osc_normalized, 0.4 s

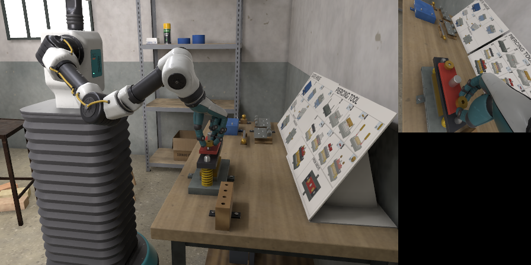R 593 -386 139, 0 0 -100, 70 72 0, 20, tips 15 30 124, 24 65 125, 6 64 125, -10 42 56, -22 42 51. Base. Camera 705 -1207 411, -16 95 -28, 99 16 -1

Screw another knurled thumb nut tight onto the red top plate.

[-0.001, 0.004, -0.025, 0.000, 0.000, 0.000, 0.89, 0.000, 0.000, 0.000, 0.000, 0.000, 0.000, 0.000, 0.000, 0.000, 0.000, 0.000, 0.000, 0.000, 0.000, 0.000, 0.000, 0.000, 0.000]
